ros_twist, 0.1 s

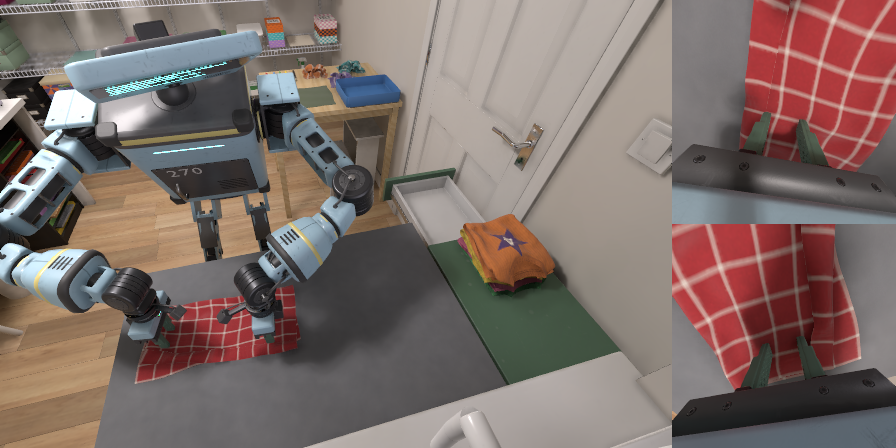R 491 -133 775, 4 0 -100, 99 -12 4, 36. L 535 126 775, 4 -1 -100, -100 4 -4, 37. Base. Camera 917 217 1553, -67 15 -73, 22 98 0

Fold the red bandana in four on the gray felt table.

right_twist: {linear: {x: 0.014, y: -0.002, z: 0.002}, angular: {x: -0.02, y: -0.06, z: 0.02}}
right_gripper: {position: 0.042}
left_twist: {linear: {x: -0.007, y: 0.000, z: -0.001}, angular: {x: 0.00, y: 0.00, z: 0.00}}
left_gripper: {position: 0.040}
cmd_vel: {linear: {x: 0.000, y: 0.000}, angular: {z: 0.00}}
